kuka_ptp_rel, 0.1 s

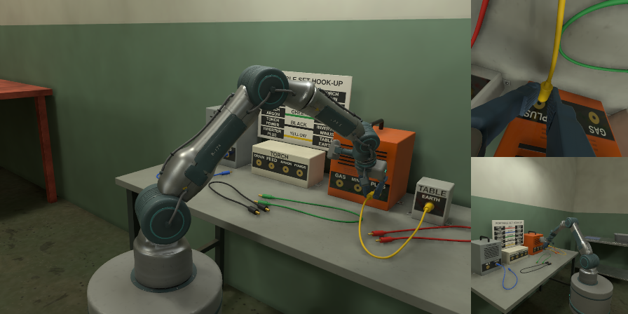R joints 40 35 85 26 36 -49, 624 -409 926, 50 -7 -87, 16 99 1, 18. Torso joints 62. Base. Camera -656 -577 1405, 84 45 -29, 48 -88 2

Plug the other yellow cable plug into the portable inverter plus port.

PTP_REL {A1 0.00, A2 0.10, A3 0.02, A4 0.08, A5 -0.10, A6 -0.10}
GRIP(0.1)
